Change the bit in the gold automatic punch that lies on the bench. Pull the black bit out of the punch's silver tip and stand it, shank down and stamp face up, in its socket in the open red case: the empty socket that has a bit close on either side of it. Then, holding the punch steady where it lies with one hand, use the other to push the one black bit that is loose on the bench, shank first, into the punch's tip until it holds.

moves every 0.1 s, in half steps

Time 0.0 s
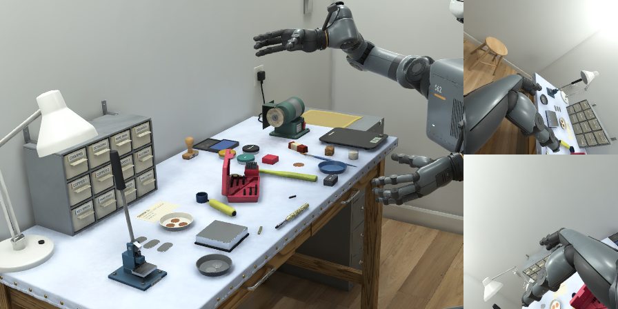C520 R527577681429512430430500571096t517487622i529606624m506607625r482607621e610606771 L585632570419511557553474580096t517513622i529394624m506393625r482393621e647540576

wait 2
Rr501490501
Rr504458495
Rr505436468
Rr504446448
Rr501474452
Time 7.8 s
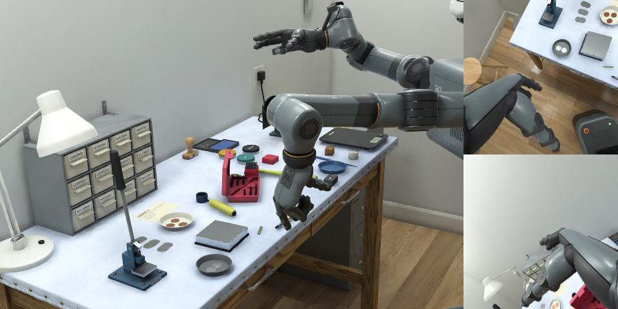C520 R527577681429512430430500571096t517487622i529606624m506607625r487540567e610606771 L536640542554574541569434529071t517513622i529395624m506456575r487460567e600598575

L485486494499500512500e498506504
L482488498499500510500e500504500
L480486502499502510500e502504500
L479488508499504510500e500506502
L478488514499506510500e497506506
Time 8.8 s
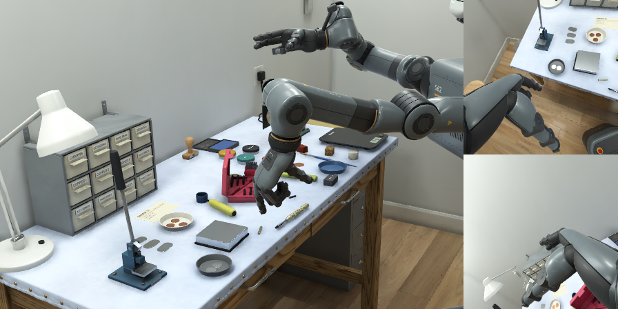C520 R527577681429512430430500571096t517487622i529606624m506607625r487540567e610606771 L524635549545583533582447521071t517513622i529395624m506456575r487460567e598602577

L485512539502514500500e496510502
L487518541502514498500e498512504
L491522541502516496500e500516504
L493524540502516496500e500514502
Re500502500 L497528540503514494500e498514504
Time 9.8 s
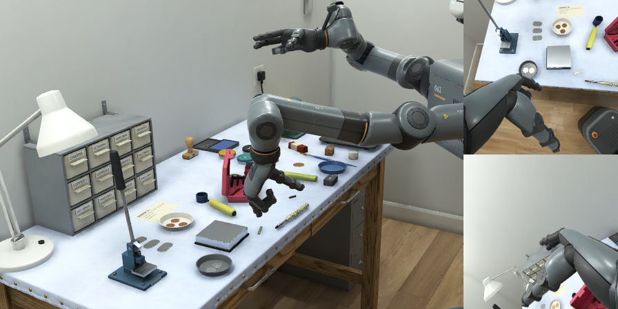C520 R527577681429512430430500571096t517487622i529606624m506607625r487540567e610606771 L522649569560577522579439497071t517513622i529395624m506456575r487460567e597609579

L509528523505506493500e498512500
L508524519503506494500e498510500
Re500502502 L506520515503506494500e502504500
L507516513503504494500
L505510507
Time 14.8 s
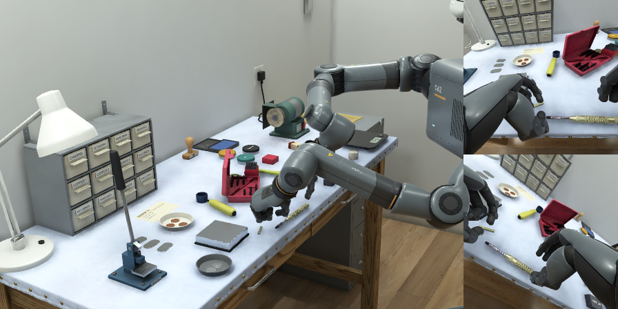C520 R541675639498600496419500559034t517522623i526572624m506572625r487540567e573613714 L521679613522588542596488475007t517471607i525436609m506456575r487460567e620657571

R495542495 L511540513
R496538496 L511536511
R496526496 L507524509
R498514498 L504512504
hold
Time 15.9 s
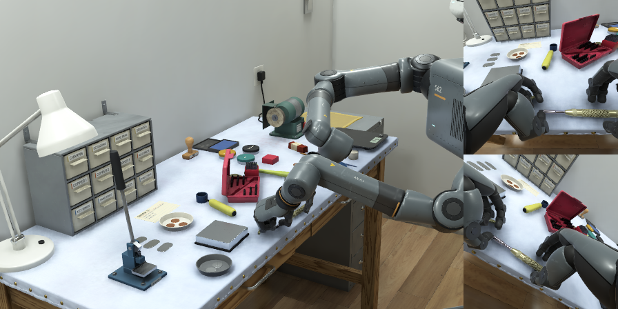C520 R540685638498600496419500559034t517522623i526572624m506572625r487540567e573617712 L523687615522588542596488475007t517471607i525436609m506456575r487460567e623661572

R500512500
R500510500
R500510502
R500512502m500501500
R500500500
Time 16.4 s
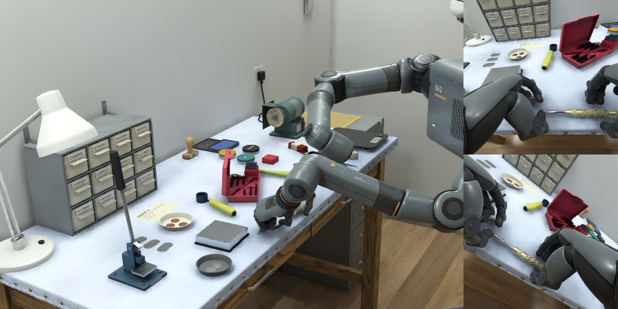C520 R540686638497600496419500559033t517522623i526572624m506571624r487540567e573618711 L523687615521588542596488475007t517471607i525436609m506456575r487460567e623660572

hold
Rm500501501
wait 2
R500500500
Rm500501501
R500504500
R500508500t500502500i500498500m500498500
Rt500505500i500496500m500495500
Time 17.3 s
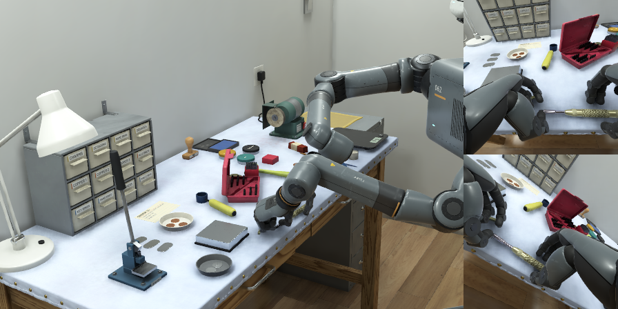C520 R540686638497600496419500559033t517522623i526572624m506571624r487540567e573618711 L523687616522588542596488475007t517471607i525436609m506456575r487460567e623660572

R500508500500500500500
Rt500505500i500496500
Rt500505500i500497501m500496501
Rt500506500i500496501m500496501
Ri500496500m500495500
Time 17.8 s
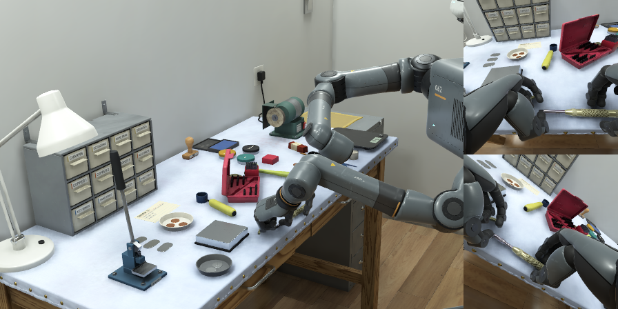C520 R540686638497600496419500559026t517524624i525566625m506566625r487540567e573618711 L523687615521588542596488475007t517471607i525436609m506456575r487460567e623660572

Rt500507500i499493500m500495500
Rt500509499i499493500m500495500
Rt500509499m500495500
Rt500510499i500499499m500495500
Rm500495500
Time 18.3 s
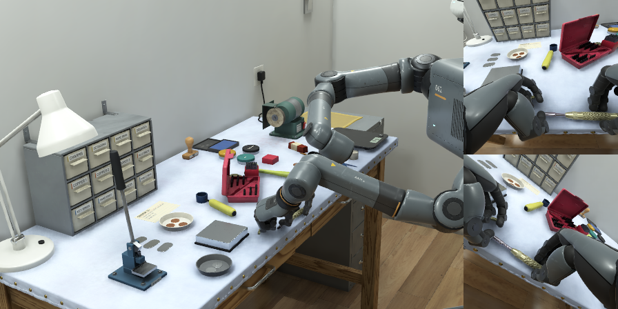C520 R541686638498600496419501559015t516527625i524558625m506558625r487540567e573618711 L523687615521588542596488475007t517471607i525436609m506456575r487460567e623661572

Rt501505499m500495500
Rt501507498i500500501m500499499
Rt502519495i499494499m500495498r500501498
Rt503531490i499488496m500491495r500500497
Rt504538485i499485494m500487493
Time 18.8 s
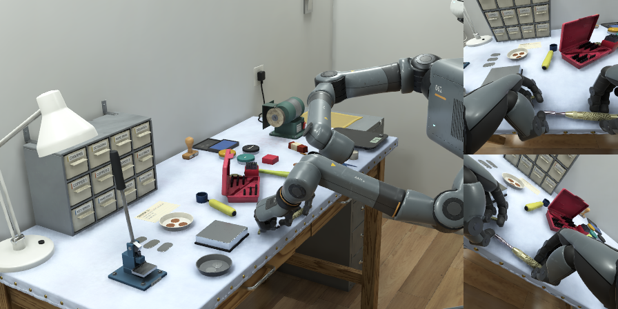C520 R541686637498600496419501559010t516528625i524556624m506555624r487540565e573618711 L524687615521588542596488475007t517471607i525436609m506456575r487460567e623660572

Rr500500497
Rt504537485r500500497
Rm500488494r500500497
Rr500500497
Rr500500497
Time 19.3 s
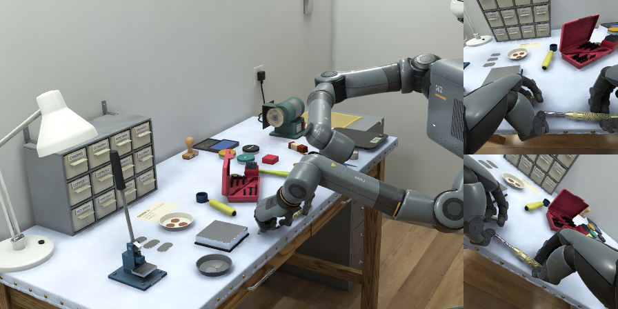C520 R541686637498600495419501559009t516530625i524555624m506554624r487540561e573618711 L523687615521588542596488475007t517471607i525436609m506456575r487460567e623660572

L498506500
Ri499488495r500501498 L500510500
L500512500
L500512500
Rm500487493r500501499 L500512500
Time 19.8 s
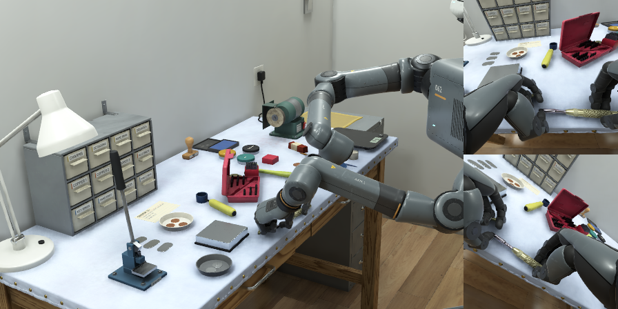C520 R541686638498600496419501559008t516530624i524555624m506555624r487541558e573618711 L524689615521588542596488475007t517471607i525436609m506456575r487460567e623661572

L502512500
L502512500
Rt505536485r500501499 L500510498
hold
R498502500500500500500 L498500500
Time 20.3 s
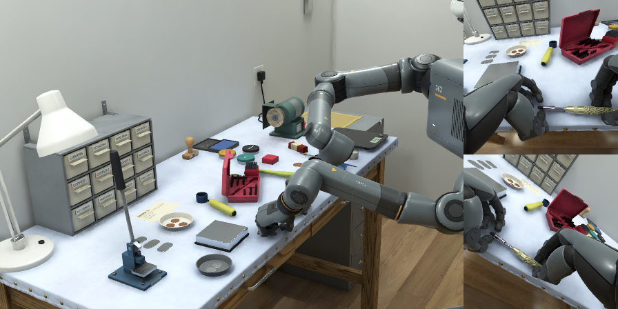C520 R541686638497600496419501559008t516530624i524556624m506555624r486543557e573618711 L524691615521588542596489475007t517471607i525437609m506456575r487460567e624662573

hold
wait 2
L500502500
hold
Lt500495500i500505500
hold
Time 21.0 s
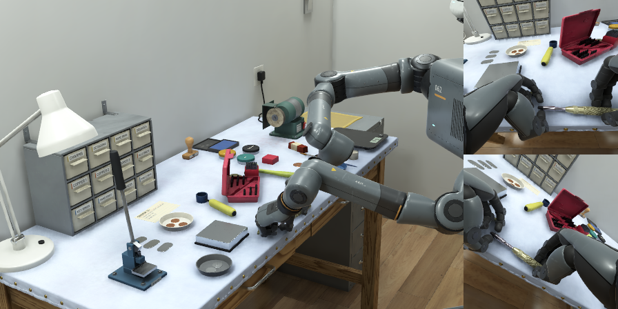C520 R541686638498600496419501559008t516531624i524556624m506555624r486543557e573618711 L524691615521588542596488475004t517469607i525439609m506456575r487460567e624662572

Lt500495500i500505500
Li500505499
Li500505500
Lt500498500i500505500
Lt500497500i500505500
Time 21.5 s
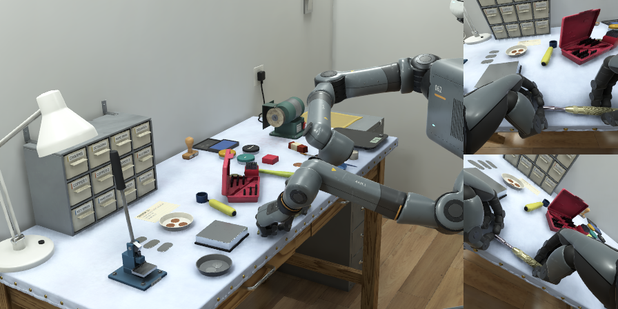C520 R541686638497600496419501559008t516531624i524556624m506555624r486543557e573618711 L524690615521588542596488475000t518465607i525446609m506456575r487460567e624662572

Lt500500501i500500499
Lt501496498i500505497m500500498r500500499
Lt501489494i499510492m500500497r500500497
L498502500t502485491i499515490
Lt501489494i499510494m500500497r500500497
Lt502490496m500500497r500500497
Lm500500497r500500497
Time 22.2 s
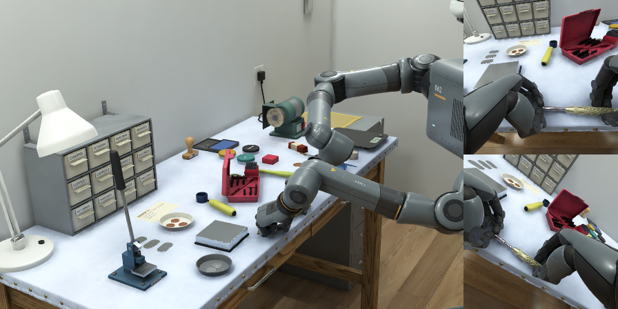C520 R541686638498600496419501559008t516531624i524556624m506555624r486543557e573618711 L524691615521588542596488475000t517462606i524448608m506456571r487459563e624662573

Lm500500497r500500497
Lt502492496i499508495m500500497r500500497
Lt502491495i499510494m500500497
Lt503488494i499512492m500500497r500499497
Lt502492496i499508495m500500497
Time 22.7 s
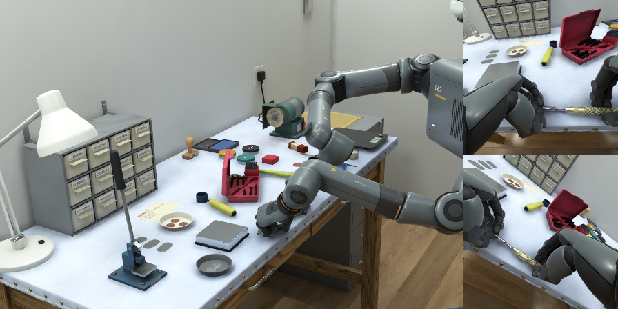C520 R541686638497600496419501559008t516531624i524556624m506555624r486543557e573618711 L524691615521588542596488475000t517462606i524448608m506456566r487459558e624662573

L498502498i499509495m500500497r500499498
R500504500 L496500496t503490495i499510493m500499498r500499499
L493500491t503488494i499512492r500499499
L489500487t503486493i499513491
L487500486t503488493i499512492
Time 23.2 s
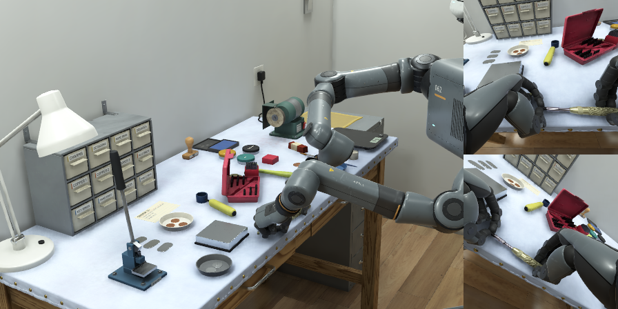C520 R541686638497600496419501559008t516531624i524556624m506556624r486543557e573618711 L522691613522588542596488475000t516462606i524449608m506455563r486457557e623661572

R500504502 L489498487t503492496i499508495m500500499r500499499
Rt506534485i499486494m500485492 L489496487t503496498i499505497
L487494486
L489492489
L493492493t503498499i500502499m500500501r500501501
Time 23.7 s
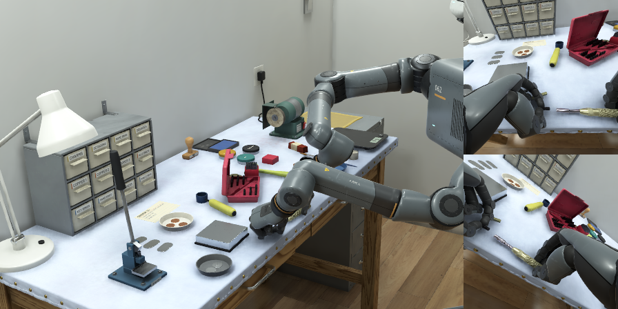C520 R541686638497600495419501559008t516531624i524556624m506556624r486543557e573618711 L520689610522588542596488475000t516462606i524449608m506455563r486457556e621658572

L495494495m500500503r500501503
L496496496m500501504r500502504
hold
L498498500m500500503r500501502
L498498500
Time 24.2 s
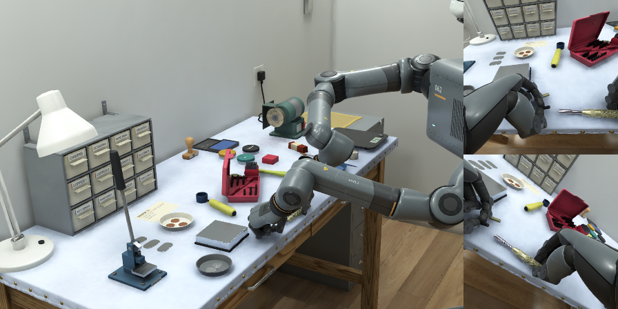C520 R541686638497600496419501559008t516531624i524556624m506556624r486543557e573618711 L519688609522588542596488475000t517463607i524448609m506456567r487459560e620657572

L498498500
hold
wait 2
R500500500
hold
hold
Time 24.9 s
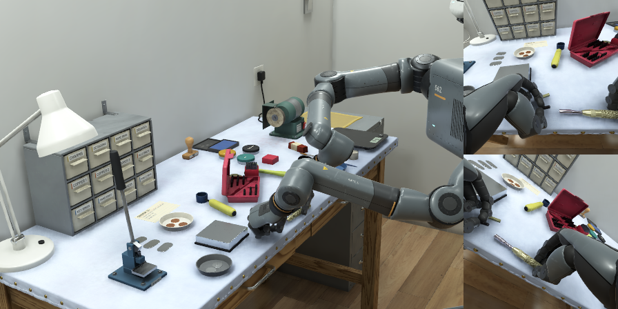C520 R541686638498600496419501559008t516531624i524556624m506556624r486543557e573618711 L519688609522588542596488475000t517463607i524448609m506456568r487459560e620657572

Lt502496498i500504497m500500499
R500500500 Lt502495498i500505497m500500498r500499499
hold
hold
Lt502493498i500506497m500500499r500500498
Rt504525491i499490496m500490495 L498498498m500500498
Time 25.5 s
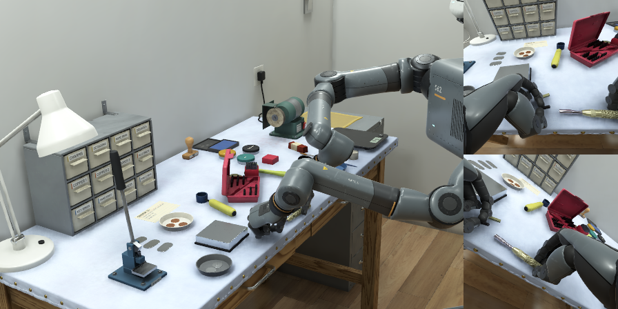C520 R541686638497600496419501559008t516531624i524556624m506556624r486543557e573618711 L519688609522588542596488475000t517463607i524448609m506456566r487458559e620657572

Rt501507498i500497499m500497499 L496490496t502495498i500505497r500499498
Rt500499500i500501500m500501500 L493480491t502497498i500504497
Rt500499500i500501500m500501500 L488466482
Rt500499500i500502500m500502500 L484460478t501497499i500503498m500500501r500501501
Rt500498500i500502500m500502500 L486464482t501498499
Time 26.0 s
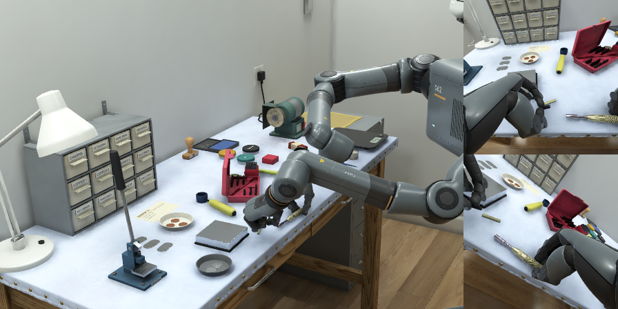C520 R541686638497600496419500559013t516529624i525559624m506558625r486543557e573618711 L516680605522588542596488475000t517463607i524448609m506456565r486458558e617653571

Rt500496500i501506500m500507500r500499502 L491474489m500500502r500501502
R500494500t501491499i501512500m500512500r500499505 L495486493498500502500m500500502
R500486502t501489498i501512500m500512499r500499505 L498494498495502505500i500502499m500500502r500500502
R498468504t501494499m500508500r500499505 L502494500486504516500m500500502
R497454510500498500500t500499500r500499505 L502490502476506529500
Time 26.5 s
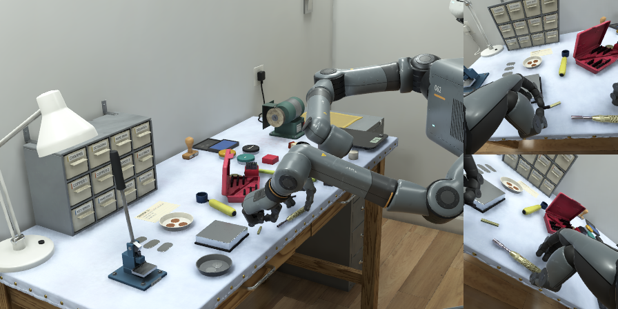C520 R540681638497600495419501559036t517519623i526572624m506571624r487541562e573616712 L515677603514593535596495474000t517463607i524448609m506456567r487458560e617652569

R491450529502496502500t500502500r500499505 L502486502467510540500r500501501
R480452552501494506500 L504484502460512548500
R469458577503490508500t500502500 L503486506458514549500
R460464598503488508500 L501486506458514549500
R457466608503486508500 L502488504458514551500
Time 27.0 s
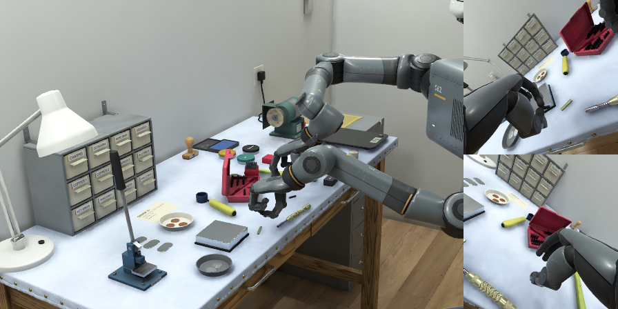C520 R532669657491600497414494551034t517521623i526572624m506572625r487540567e576607729 L513673603473596498588524459000t517463607i524448609m506456568r487459561e626659565

R457466608505486511500 L504490502458512551500
R458466606505486511500 L504490500458512551500
R458468606505486511500 L502492500458514551500t501497499i500503498
R455468608505486511500 L500494500458514551500m500500499r500499499
R455468608503486510500 L498494498458512553500i500504498r500499498
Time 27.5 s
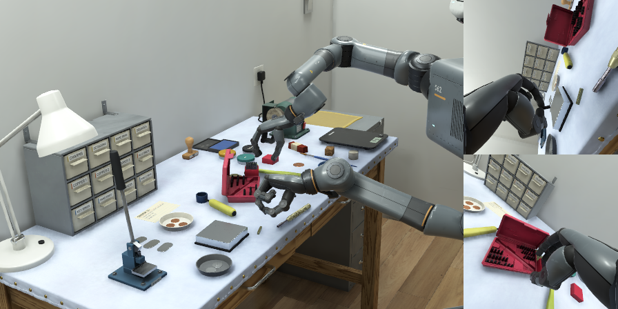C520 R519660687481598499409483538034t517522623i526572624m506572625r487540567e590599753 L512669602430565470565541435000t517463607i524448609m506456568r487459560e638667563

R460468602503486510500 L498494498458512553500m500500498
R465472591503488510500 L498496498458512551500t502496499
R474478567503492508500 L496504496462512546500
R483488542502496504500 L496516496469510539500
R490494519 L496536496479506526500
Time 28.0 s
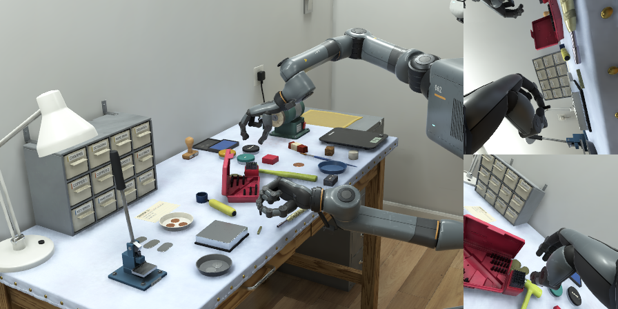C520 R511654706475597499408476530034t517522623i526572624m506572625r487540567e604595765 L511668602408519464540536416000t518463608i524448609m506456566r487458559e649679579

R495498506 L498552496488502513500t501496498
R500500500 L498556496
L500554498t501498499i500503499m500500501
L500540500m500500502r500500501
L500526500
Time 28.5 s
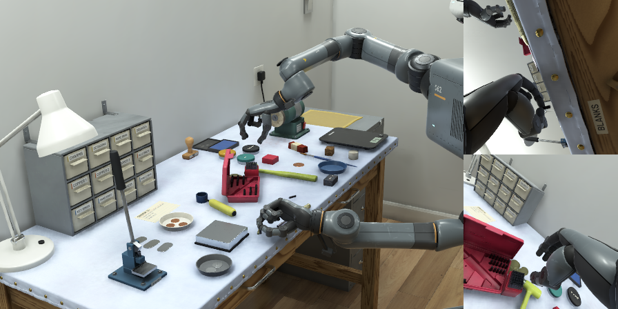C520 R511654706475597499408476531034t517522623i526572624m506572625r487540567e604595765 L511681601408514464539535415000t518464608i524448610m506456567r487458559e652683595

L500514500t501497499r500501502
hold
hold
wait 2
L500502500
L500504500
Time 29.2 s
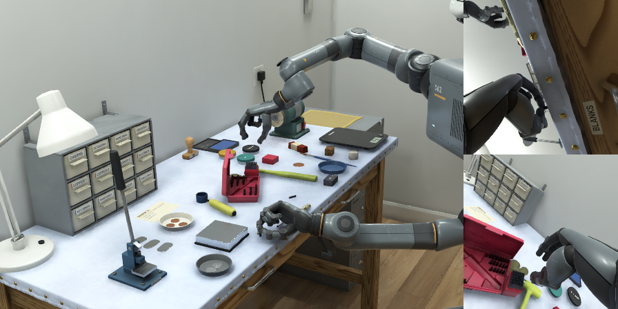C520 R511654706475597499408476531034t517522623i526572624m506572625r487540567e604595765 L511683601408515464539535415000t518463608i524448610m506456568r487459561e652683597

L500504498
L500504498
L500506500
L500506502
L500504500
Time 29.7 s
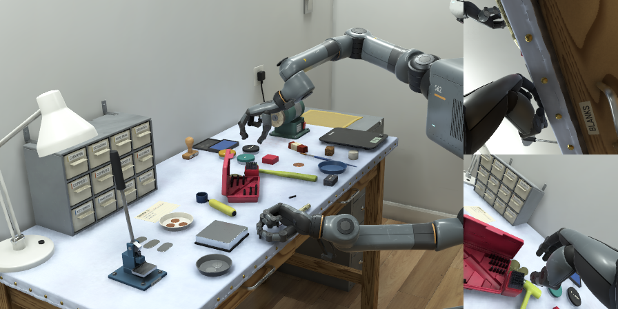C520 R511654706475597499408476531034t517522623i526572624m506572625r487540567e604595765 L511684601408515464539535415000t518463608i524448610m506456568r487459561e652683598

L500504500
L500504500
L502504500
L502504500
L500506498
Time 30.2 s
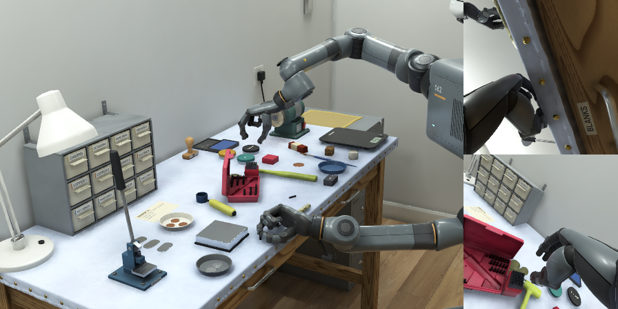C520 R511654706475597499408476531034t517522623i526572624m506572625r487540567e604595765 L511685601408515464539535415000t517463608i524448610m506456568r487459561e652683598

L500500500
L500498500
hold
hold
hold
hold
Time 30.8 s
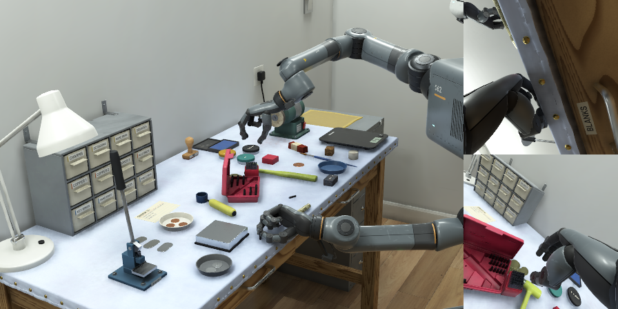C520 R511654706475597499408476531034t517522623i526572624m506572625r487540567e604595765 L511685601408515464539535415000t518463608i524448610m506456568r487459561e652683598

Lt500499499i500501499
Lt500499500i500501500
Lt500501500i500499500
Lt500502500i500498500
Lt500503500i500497500
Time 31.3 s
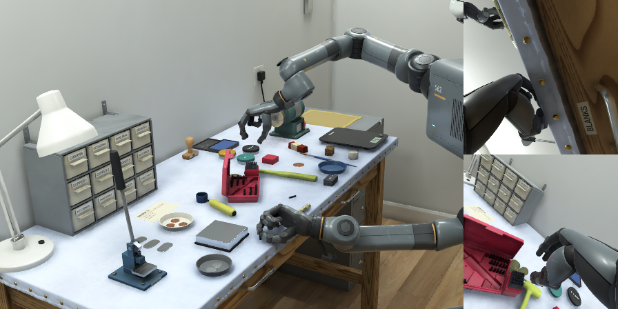C520 R511654706475597499408476531034t517522623i526572624m506572625r487540567e604595765 L511685601408515464539535415000t517465608i524447610m506456568r487459561e652683598

Lt500504500i500494500m500500501r500500501
Lt500509500i501489499m500501504r500501503
Lt500509500i501489499m500501505r500501504
Lt500505500m500500505r500500504
Lr500500503
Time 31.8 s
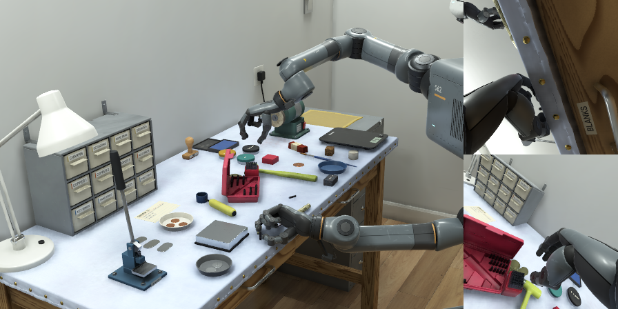C520 R511654706475597499408476531034t517522623i526572624m506572625r487540567e604595765 L511685601408515464539535415012t517474608i526434609m506456573r487460565e652683598

Lm500500502
hold
Lm500500501
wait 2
L500498500503496492500
L500496500508492481500
L502494502513488471500
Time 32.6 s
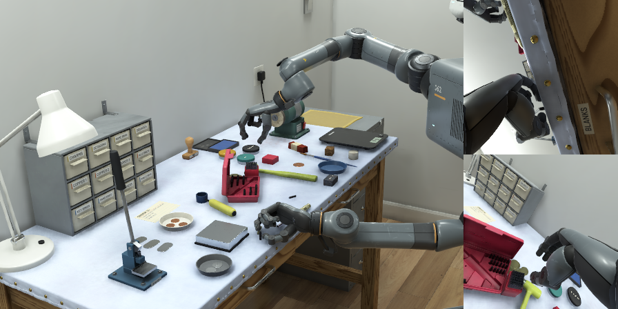C520 R511654706475597499408476531034t517522623i526572624m506572625r487540567e604595765 L511684601411525461546534418012t517473608i526434609m506456575r487460566e652682595

L502494502519482462500
L502494500521480458500e461464403
L500498498523480458500
L498498500523480458500
L496496498525480459500
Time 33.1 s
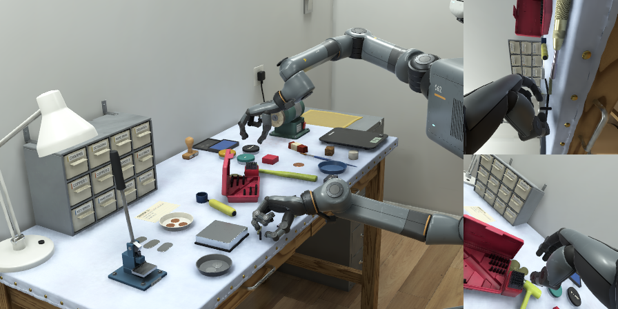C520 R511654706475597499408476531034t517522623i526572624m506572625r487540567e604594765 L512685601436563456571528436012t517473608i526434609m506456575r487460566e642675575

L496494498527480461500
L496494498529480461500
L496494498530480463500
L496496498532480463500
L496498496532480465500
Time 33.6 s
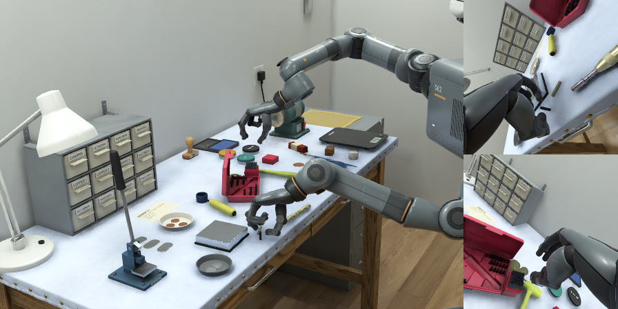C520 R511654706475597499408476531034t517522623i526572624m506572625r487540567e604594765 L512685601470591471589515458012t517473608i526434609m506456575r487460566e630669577

L496496496534480468500
L496496496536480470500
L498496496533482472500
L498498498527486477500
L498500498520488484500
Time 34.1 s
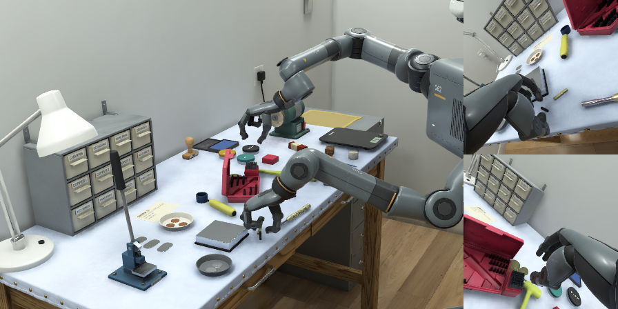C520 R511654706475597499408476531034t517522623i526572624m506572625r487540567e604594765 L513685601498600497597501475012t517473608i526434609m506456575r487460566e621663582

L500500498511494491500
hold
hold
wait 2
L498502500t500497500i500503500
L496504500t500499499i500501499
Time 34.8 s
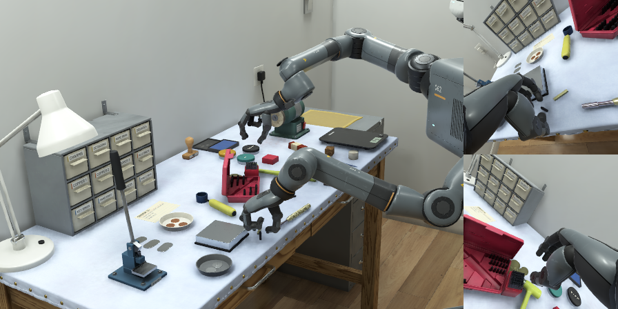C520 R511654706475597499408476531034t517522623i526572624m506572625r487540567e604594765 L512685601500600500597500477011t517473608i526434609m506456575r487460566e620662582

L496504500t500496499i500503499m500500498r500500498
L496506500t500497500i500503500m500501500r500500501
L496506500t500499500i500502500m500500499r500499500
L496504500t501498499i500503499m500500497r500499498
Lt500501500i500500501m500500501r500500501
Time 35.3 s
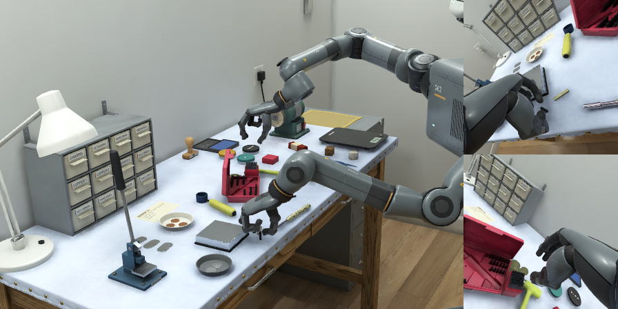C520 R511654706475597499408476531034t517522623i526572624m506572625r487540567e604594765 L511686601500600500597500477006t518470607i525438608m506456573r487459566e619662582

Lt500500499i500502500m500500501r500501500
Lt499500501i500500501r500501502
Lt500499500i500501499
Lt500498501i500502500
Lt500495500i500505500
hold
Lt500496500i500504500
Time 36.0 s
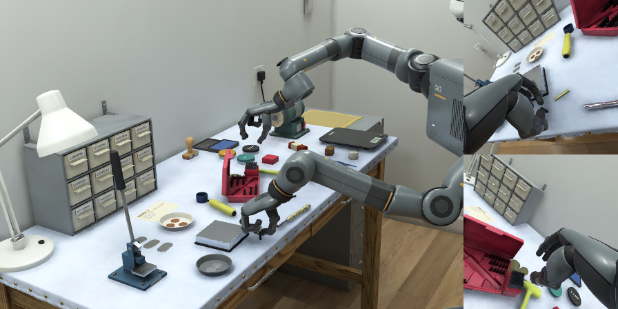C520 R511654706475597499408476531034t517522623i526572624m506572625r487540567e604594765 L511686601500600500597500477000t517466607i525443609m506456574r487460567e619662582

Lt500497500i500505500
Lt500497500
Lt500497500i500505500
Lt500500499i500500499
Lt501498498i500502498m500500498r500499498
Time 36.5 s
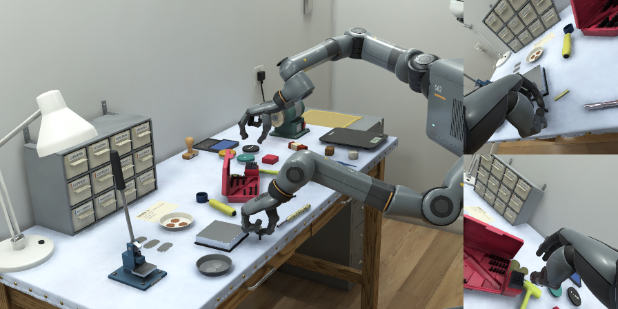C520 R511654706475597499408476531034t517522623i526572624m506572625r487540567e604594765 L511686601500600500597500477000t517463608i524447609m506456574r487460567e619662582

Lt501496497i500503497m500500497r500500497
hold
Li500504498m500500497r500500497
Lm500500497r500500497
Lm500500497r500500497
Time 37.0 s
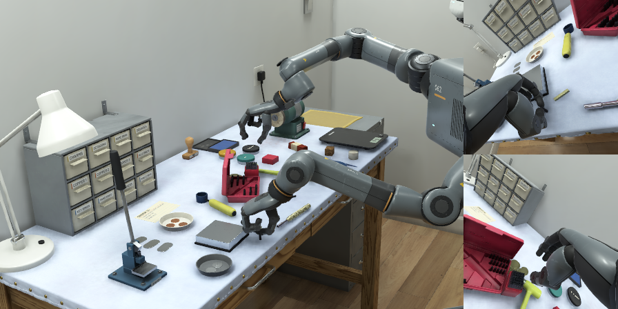C520 R511654706475597499408476531034t517522623i526572624m506572625r487540567e604594765 L511686601500600500597500477000t517463607i525447608m506456570r487460563e619662582

Lm500500497r500500497
L500498500
L500494500m500500497r500499497
L500488502
L501480508m500500497r500499498
